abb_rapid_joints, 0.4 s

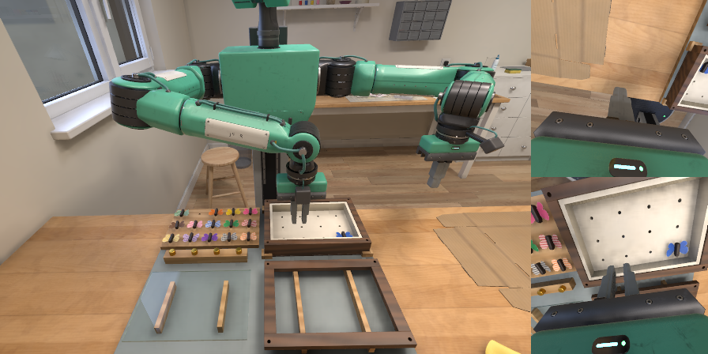R joints 96 9 -102 92 95 -78 -98, 541 68 100, 0 0 -100, -1 100 0, 14. L joints 86 76 -80 116 -89 95 -139, 488 412 164, 0 0 -100, 1 -100 0, 0. Torso joints 583. Base. Camera 1024 -4 528, -85 -2 -53, 0 100 -3
T_ROB_R: MoveAbsJ [96.2,8.8,-102.2,92.1,95.5,-78.3,-98.3], vmax, fine, tool0;
T_ROB_R: g_MoveTo 13.9;
T_ROB_L: MoveAbsJ [86.1,75.6,-80.4,115.7,-88.6,95.3,-139.2], vmax, fine, tool0;
T_ROB_L: g_MoveTo 0.0;
Set_torso [582.8];
Set_base [0.0,0.0,0.0];

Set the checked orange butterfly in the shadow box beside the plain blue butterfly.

T_ROB_R: MoveAbsJ [97.0,21.8,-103.7,102.0,94.0,-77.8,-101.5], vmax, fine, tool0;
T_ROB_L: MoveAbsJ [86.0,75.7,-80.4,115.7,-88.7,95.2,-139.2], vmax, fine, tool0;
T_ROB_L: g_MoveTo 0.1;
Set_base [0.0,0.3,0.0];
